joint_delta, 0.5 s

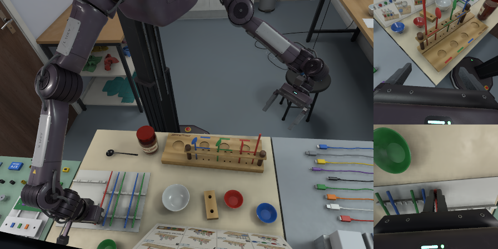R joints -12 53 12 32 -61 -16 80, 162 -663 29, -4 6 -100, -87 -49 0, 5. L joints 41 -15 38 31 -47 -87 -78, 542 -8 157, -24 -66 -71, -94 34 0, 110. Torso joints 945. Base. Camera 623 -640 831, -41 49 -77, 82 57 -9

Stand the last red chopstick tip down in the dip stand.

R188431733884565433623495 L501501500499500500500500
